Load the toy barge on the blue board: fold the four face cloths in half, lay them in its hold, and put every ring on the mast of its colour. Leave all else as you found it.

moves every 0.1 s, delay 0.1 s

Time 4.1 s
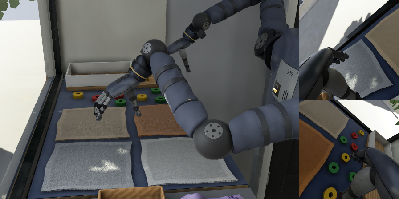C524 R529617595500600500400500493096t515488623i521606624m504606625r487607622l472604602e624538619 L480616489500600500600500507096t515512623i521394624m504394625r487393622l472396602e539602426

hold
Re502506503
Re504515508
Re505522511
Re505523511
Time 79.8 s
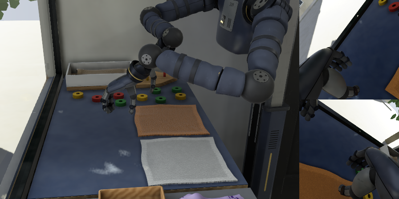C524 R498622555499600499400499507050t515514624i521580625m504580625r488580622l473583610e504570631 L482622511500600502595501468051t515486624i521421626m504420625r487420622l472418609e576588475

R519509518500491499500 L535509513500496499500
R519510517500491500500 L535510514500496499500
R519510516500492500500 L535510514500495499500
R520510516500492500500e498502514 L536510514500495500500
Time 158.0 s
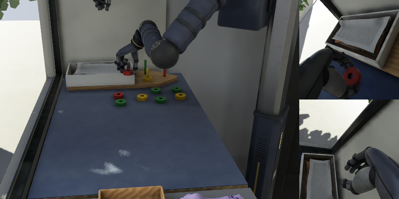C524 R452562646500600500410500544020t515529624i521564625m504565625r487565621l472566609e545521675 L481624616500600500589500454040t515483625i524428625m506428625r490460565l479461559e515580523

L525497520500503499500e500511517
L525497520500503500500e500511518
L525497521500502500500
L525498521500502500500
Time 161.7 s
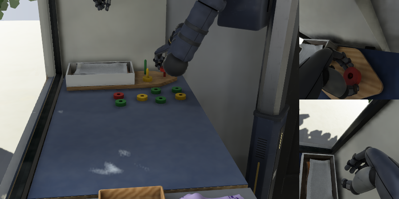C524 R452562646500600500410500544020t515529624i521564625m504565625r487565621l472566609e545521675 L522635658500600500581500441040t515483625i524428625m506428625r490460565l479461559e527601565

L501512500
L500512500
L500510500
L500506500
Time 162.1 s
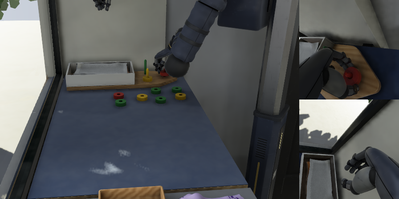C524 R452562646500600500410500544020t515529624i521564625m504565625r487565621l472566609e545521675 L522641658500600500581500441040t515483625i524428625m506428625r490460565l479461559e529601564

hold
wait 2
Lt500499500i499500500
Lt500499500i500501500m500501500
Lt500502500i500498500m500498500
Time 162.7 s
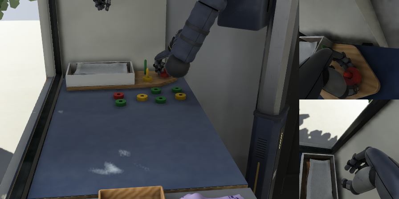C524 R452562646500600500410500544020t515529624i521564625m504565625r487565621l472566609e545521675 L522642658500600500581500441040t515483625i524428625m506428625r490460565l479461559e529602563

Lt500503500i500497500m500497500
Lt500504500i500495500m500495500
Lt500507500i500490500m500490500
Lt500504500m500492500r500500501
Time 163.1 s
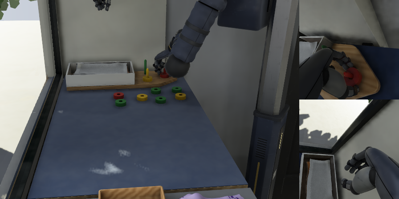C524 R452562646500600500410500544020t515529624i521564625m504565625r487565621l472566609e545521675 L522642658500600500581500441046t515486625i524425626m506424626r490460565l479461559e529602563

Ll500500501
hold
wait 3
L500496500t500503500i500497500m500497500
L500490500
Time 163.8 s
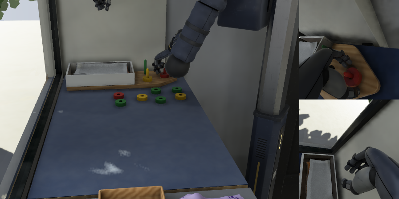C524 R452562646500600500410500544020t515529624i521564625m504565625r487565621l472566609e545521675 L522642658500600500581500441058t515490625i524417625m506417626r490460566l479461560e529602563

L500485500
L501482500e494497503
L501478500
L501477500
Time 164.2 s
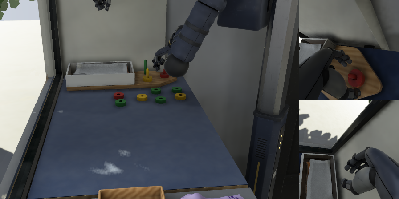C524 R452562646500600500410500544020t515529624i521564625m504565625r487565621l472566609e545521675 L522636658500600500581500441064t514493625i524414625m506414626r490460566l479461560e528601564

L500478500
L500480499
L498484494500498500500
L496488487500495500500
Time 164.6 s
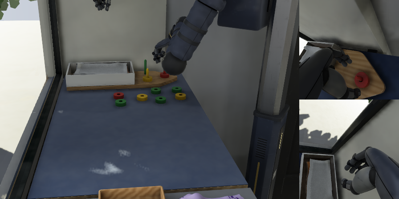C524 R452562646500600500410500544020t515529624i521564625m504565625r487565621l472566609e545521675 L523627658500600500581500441064t514493625i524414625m506414626r490460566l479461560e526600566

L493492476500494500500
L490494468500494500500e495497474
L487496466500494500500
L486498467500495500500
